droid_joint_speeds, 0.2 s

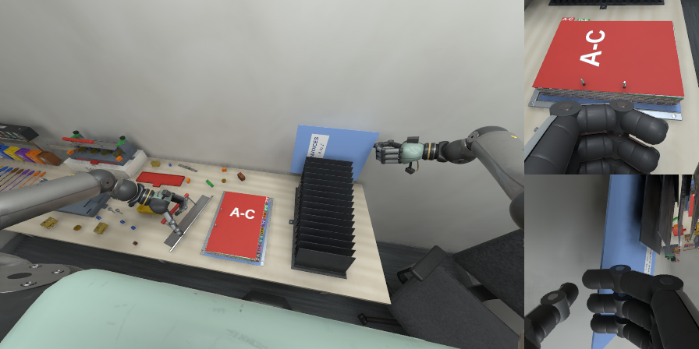R joints 79 42 -86 32 -57 59 -63, 730 -343 312, 37 81 -45, -91 42 1, 11, tips 0 -42 145, 23 -13 126, 0 -13 126, -23 -13 126. L joints 29 81 -61 93 -41 39 102, 419 364 154, 15 -76 -64, -99 -8 -14, 55, tips 0 94 133, 23 22 98, 0 22 98, -23 22 98. Torso joints 854. Base. Head 10 50. Camera 131 14 797, 63 11 -77, 17 -98 0

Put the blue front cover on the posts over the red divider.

[-0.05, 0.03, 0.16, 0.10, -0.06, -0.14, -0.02, 0.90, 0.000, 0.000, 0.000, 0.000, 0.000, 0.000, 0.000, 0.000, 0.000, 0.000, 0.000, 0.000, 0.00, 0.00, 0.00, 0.00, 0.00, 0.00, 0.00, 0.57, 0.000, 0.000, 0.000, 0.000, 0.000, 0.000, 0.000, 0.000, 0.000, 0.000, 0.000, 0.000, 0.000, 0.000, 0.000, 0.00, 0.00, 0.00]
